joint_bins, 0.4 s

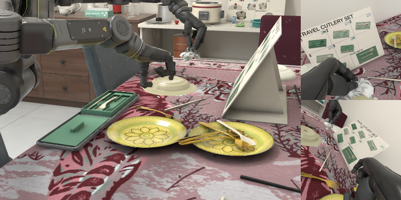R joints 79 73 -83 124 57 -36 33, 472 -209 880, 20 17 -96, 82 51 26, 34, tips 17 15 109, 15 83 118, 6 44 74, -10 41 66, -21 39 60. L joints 92 44 -86 91 84 -49 37, 586 119 914, -11 -34 -93, -95 30 0, 0, tips 19 -41 125, 26 -52 126, 5 -44 124, -10 -43 56, -22 -42 51. Torso joints 227. Base. Camera 479 -1302 1197, -3 95 -32, 100 3 -1

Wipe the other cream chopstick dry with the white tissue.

121 85 139 135 70 48 222 31 129 138 127 129 117 125 128 128 128 128 128 128 128 128 128 129 131 131 128 135 125 124 0 128 128 128 128 128 128 128 128 128 128 128 128 128 128 128 128 128 128 128
